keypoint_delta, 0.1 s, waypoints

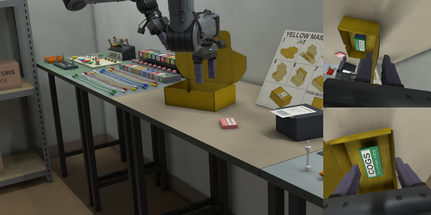R 138 391 1768, 0 100 0, -63 0 -78, 74. L 18 297 1995, 43 83 -35, 63 0 78, 23. Base. Camera 1327, -2 27 96, 100 7 0

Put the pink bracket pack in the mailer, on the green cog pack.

R520470401511500488489500508 L500501500 B500500500
